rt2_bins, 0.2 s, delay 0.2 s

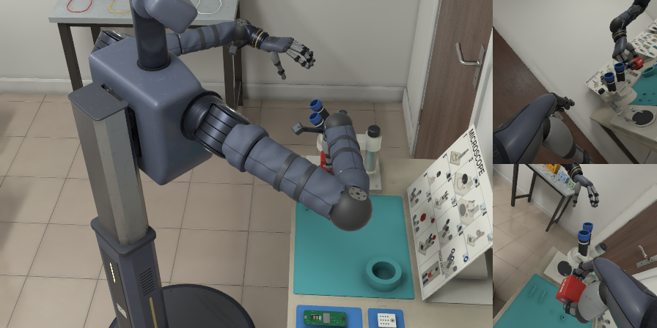R 427 -230 984, -1 0 -100, 74 68 -1, 37, tips 15 20 124, 24 73 125, 7 73 125, -11 43 56, -22 41 51. L 629 108 1018, 22 -61 -76, -20 74 -65, 96, tips 15 12 123, 21 -106 124, 4 -106 125, -13 -107 122, -28 -104 102. Base. Camera -678 -1184 2255, 48 57 -66, 75 -66 -3

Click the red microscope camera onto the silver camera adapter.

0 154 143 149 128 127 130 194 128 128 128 128 128 128 128 128 128 128 128 128 128 128 128 128 128 128 128 128 128 0 128 128 128 128 128 128 128 128 128 128 128 128 128 128 128 128 128 128
